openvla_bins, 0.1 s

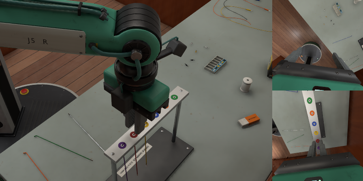R -2 64 615, -2 70 71, 75 48 -45, 13. L 40 -366 958, -1 70 72, -1 72 -70, 110. Camera 718, 1 -70 -72

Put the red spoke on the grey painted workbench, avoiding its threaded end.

128 129 130 128 128 128 23 128 128 128 128 128 128 255
